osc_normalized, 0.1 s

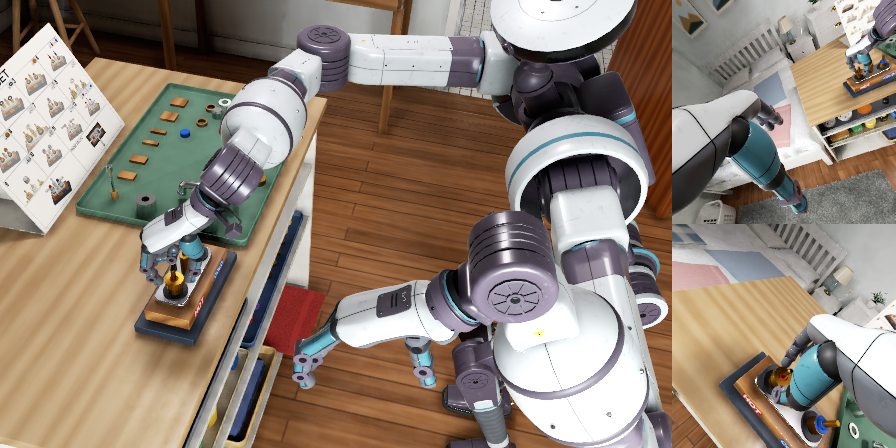R 796 308 948, 0 -1 -100, 98 19 0, 20, tips 20 31 153, 24 88 155, 9 55 87. L 451 679 1229, 1 0 -100, -100 0 -1, 119, tips 21 14 152, 30 -130 154, 6 -130 154. Camera 505 1171 1927, 0 -73 -68, -100 -6 6

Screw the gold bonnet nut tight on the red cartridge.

[0.000, 0.000, 0.000, 0.000, 0.000, 0.000, 0.77, -0.041, 0.027, 0.001, 0.038, -0.024, 0.002, 0.000, 0.000, 0.000, 0.000, 0.000, 0.000, 0.000, 0.000, 0.000, -1.00, 0.000, 0.000, 0.000, 0.000, 0.000, 0.000, 0.000, 0.000, 0.000]
